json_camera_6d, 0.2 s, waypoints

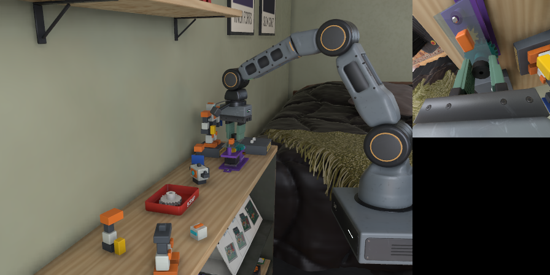R 99 -9 1281, 1 97 25, -84 -13 53, 27. Camera 414, -2 -97 -25
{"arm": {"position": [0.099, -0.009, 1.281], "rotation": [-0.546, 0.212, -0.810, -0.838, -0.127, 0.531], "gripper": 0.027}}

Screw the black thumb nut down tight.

{"arm": {"position": [0.099, -0.009, 1.280], "rotation": [-0.871, 0.129, -0.474, -0.492, -0.212, 0.845], "gripper": 0.000}}
